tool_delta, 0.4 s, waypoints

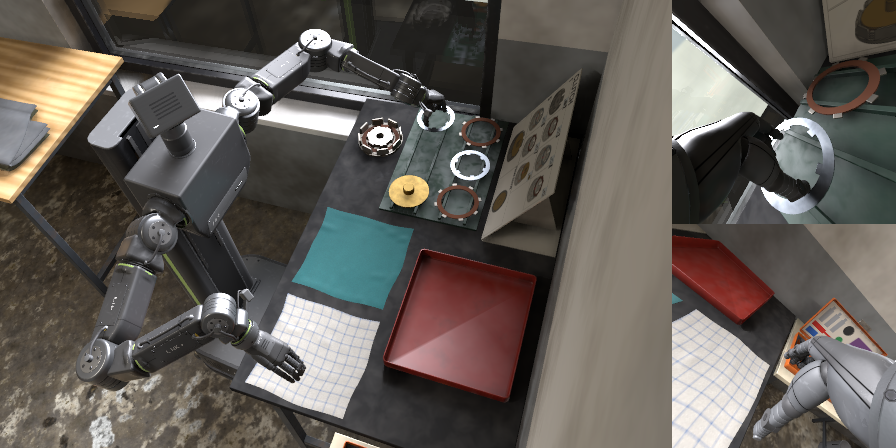R -294 1249 522, 0 100 0, 91 0 -42, 81, tips 13 -10 103, 18 89 104, 3 90 105, -11 90 102, -24 88 86. L 111 1372 1327, 0 100 0, -76 1 -65, 43, tips 16 -4 105, 13 -83 106, 5 -37 63, -8 -34 56, -18 -33 50. Base. Camera 1422, -11 81 57, 99 14 0

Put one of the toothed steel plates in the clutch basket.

R500500500 L450583474500499505534t500523494i500477489m500499500r500500500l500500500 B500500500
